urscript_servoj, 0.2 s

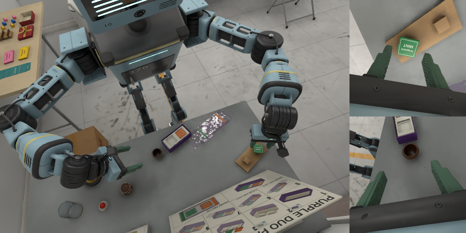R joints 124 56 -93 96 -47 73 -73, 501 -199 123, -20 66 -72, 96 27 -1, 76. L joints 121 36 -89 70 -91 90 6, 636 272 59, 0 -1 -100, -47 -88 0, 52. Torso joints 339. Camera 807 -90 785, -51 13 -85, 38 92 -9
servoj([2.1715, 0.9754, -1.6285, 1.6706, -0.8192, 1.2762, -1.2718]) # right
rq_move(78) # right
servoj([2.1111, 0.6208, -1.5594, 1.2160, -1.5798, 1.5632, 0.1084]) # left
rq_move(134) # left
set_torso([0.339])

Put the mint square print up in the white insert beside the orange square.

servoj([2.0852, 0.6193, -1.5646, 1.2156, -1.5932, 1.5368, 0.1104]) # left
